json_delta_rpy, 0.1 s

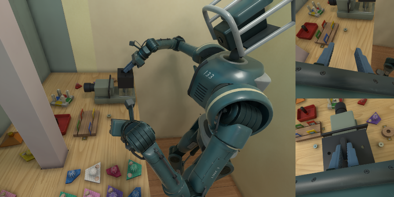R 507 -209 1129, 68 18 -71, 26 -97 1, 13. L 430 202 1115, 45 -71 -54, -89 -35 -28, 50. Base. Camera 310 608 1547, 5 -80 -60, -99 -12 7

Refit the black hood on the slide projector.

{"right": {"position": {"x": 0.0, "y": 0.2, "z": -11.7}, "grip": 0.06}}
